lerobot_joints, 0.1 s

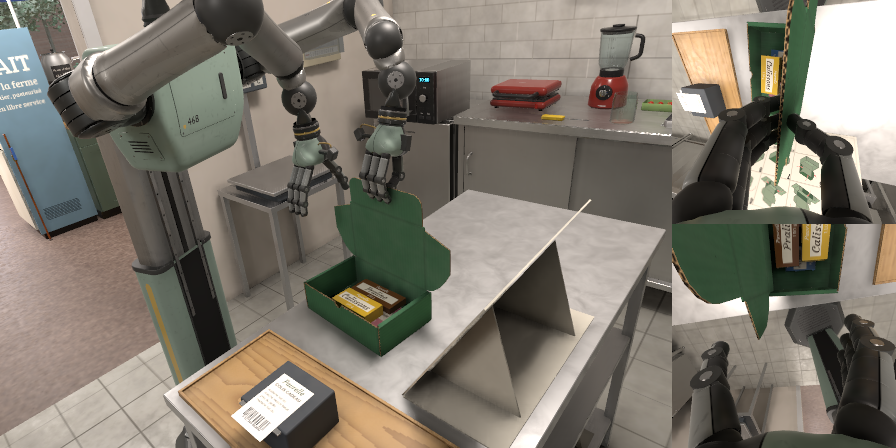R joints 113 -1 -106 118 -66 7 -38, 362 67 1108, 9 3 -100, -39 -92 -6, 126, tips 0 -76 145, 23 74 146, 0 74 146, -23 74 146. L joints 109 22 -111 95 -63 27 51, 527 40 1137, -11 -23 -97, 40 88 -26, 0, tips 0 11 144, 23 -6 146, 0 -5 147, -23 -6 146. Torso joints 884. Base. Camera 854 -799 1516, -42 79 -44, 90 42 -11
{"right_j1.pos": 112.7, "right_j2.pos": -1.1, "right_j3.pos": -105.8, "right_j4.pos": 117.8, "right_j5.pos": -66.1, "right_j6.pos": 7.4, "right_j7.pos": -38.2, "right_grip.pos": 100, "right_thumb_x.pos": 0.0, "right_thumb_y.pos": -75.8, "right_thumb_z.pos": 144.7, "right_index_x.pos": 23.0, "right_index_y.pos": 74.2, "right_index_z.pos": 146.4, "right_middle_x.pos": 0.0, "right_middle_y.pos": 73.7, "right_middle_z.pos": 146.4, "right_ring_x.pos": -23.0, "right_ring_y.pos": 74.2, "right_ring_z.pos": 146.3, "left_j1.pos": 109.5, "left_j2.pos": 22.4, "left_j3.pos": -111.4, "left_j4.pos": 94.8, "left_j5.pos": -62.9, "left_j6.pos": 26.6, "left_j7.pos": 51.5, "left_grip.pos": 0, "left_thumb_x.pos": 0.0, "left_thumb_y.pos": 11.4, "left_thumb_z.pos": 144.3, "left_index_x.pos": 23.0, "left_index_y.pos": -6.0, "left_index_z.pos": 145.8, "left_middle_x.pos": 0.0, "left_middle_y.pos": -5.2, "left_middle_z.pos": 146.7, "left_ring_x.pos": -23.0, "left_ring_y.pos": -6.1, "left_ring_z.pos": 145.9, "t1.pos": 883.8, "forward.pos": 0.0, "left.pos": 0.0, "turn_left.pos": 0.0}

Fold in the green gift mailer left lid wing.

{"right_j1.pos": 112.7, "right_j2.pos": -1.1, "right_j3.pos": -105.8, "right_j4.pos": 117.7, "right_j5.pos": -66.1, "right_j6.pos": 7.4, "right_j7.pos": -38.3, "right_grip.pos": 100, "right_thumb_x.pos": 0.0, "right_thumb_y.pos": -76.0, "right_thumb_z.pos": 144.6, "right_index_x.pos": 23.0, "right_index_y.pos": 74.1, "right_index_z.pos": 145.9, "right_middle_x.pos": 0.0, "right_middle_y.pos": 74.1, "right_middle_z.pos": 146.3, "right_ring_x.pos": -23.0, "right_ring_y.pos": 73.6, "right_ring_z.pos": 146.2, "left_j1.pos": 109.0, "left_j2.pos": 22.2, "left_j3.pos": -111.5, "left_j4.pos": 94.6, "left_j5.pos": -62.7, "left_j6.pos": 26.3, "left_j7.pos": 51.4, "left_grip.pos": 0, "left_thumb_x.pos": 0.0, "left_thumb_y.pos": -12.6, "left_thumb_z.pos": 131.3, "left_index_x.pos": 23.0, "left_index_y.pos": 5.0, "left_index_z.pos": 140.8, "left_middle_x.pos": 0.0, "left_middle_y.pos": 9.3, "left_middle_z.pos": 139.7, "left_ring_x.pos": -23.0, "left_ring_y.pos": 5.0, "left_ring_z.pos": 140.7, "t1.pos": 883.8, "forward.pos": 0.0, "left.pos": -0.1, "turn_left.pos": 0.0}
